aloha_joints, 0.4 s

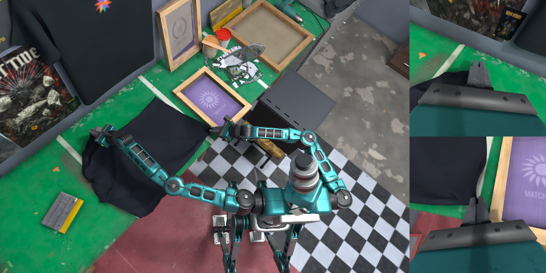R joints 93 -16 -92 68 -109 44 31, 452 308 65, 33 66 -67, 89 -45 0, 6. L joints 76 77 -59 35 -131 39 28, 414 899 121, 42 78 -47, 88 -47 0, 2. Torso joints 9. Camera -128 555 1319, 39 -15 -91, -5 -99 14
[1.323, 1.352, -1.031, 0.607, -2.285, 0.676, 0.491, 0.03, 1.628, -0.286, -1.612, 1.194, -1.896, 0.776, 0.546, 0.06, 0.009]

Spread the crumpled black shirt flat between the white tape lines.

[1.117, 1.355, -1.079, 0.623, -2.277, 0.514, 0.689, 0.01, 1.628, -0.286, -1.612, 1.195, -1.896, 0.777, 0.546, 0.05, 0.009]
